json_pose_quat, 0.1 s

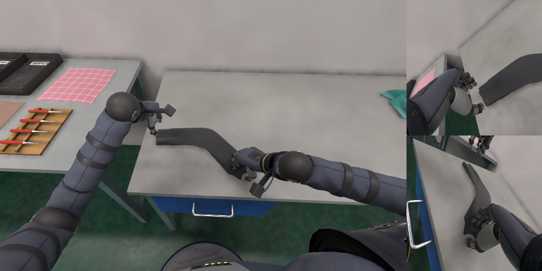R 367 -200 817, 5 2 -100, 89 44 5, 39, tips 14 19 124, 21 74 126, 4 74 126, -12 75 122, -27 77 110. L 563 62 899, 3 -1 -100, -97 24 -3, 46, tips 15 -16 124, 21 -77 125, 4 -78 126, -12 -78 122, -28 -80 110. Base. Head -12 52. Camera 124 -16 1374, 60 -13 -79, -21 -98 0
{"right": {"position": [0.367, -0.200, 0.817], "rotation": [0.013, 0.527, 0.849, 0.022], "gripper": 0.039, "thumb": [0.014, 0.019, 0.124], "index": [0.021, 0.074, 0.126], "middle": [0.004, 0.074, 0.126], "ring": [-0.012, 0.075, 0.122], "little": [-0.027, 0.077, 0.110]}, "left": {"position": [0.563, 0.062, 0.899], "rotation": [0.009, -0.618, 0.786, -0.013], "gripper": 0.046, "thumb": [0.015, -0.016, 0.124], "index": [0.021, -0.077, 0.125], "middle": [0.004, -0.078, 0.126], "ring": [-0.012, -0.078, 0.122], "little": [-0.028, -0.080, 0.110]}, "base": [0.000, 0.000, 0.000], "head": [-0.209, 0.907]}

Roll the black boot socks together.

{"right": {"position": [0.367, -0.200, 0.813], "rotation": [0.013, 0.528, 0.849, 0.022], "gripper": 0.040, "thumb": [0.015, 0.019, 0.125], "little": [-0.027, 0.076, 0.110]}, "left": {"middle": [0.004, -0.078, 0.125]}, "head": [-0.207, 0.906]}
